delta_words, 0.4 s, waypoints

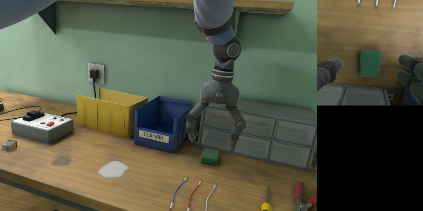R 190 313 758, -1 100 1, -95 -1 30, 96, tips 0 -60 177, 15 58 178, -15 58 178. Camera 406, 2 29 96, 100 -8 0

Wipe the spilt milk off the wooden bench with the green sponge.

R right 2 down 34 away 13 tipaway 0 close 25t500512500i500486500m500486500
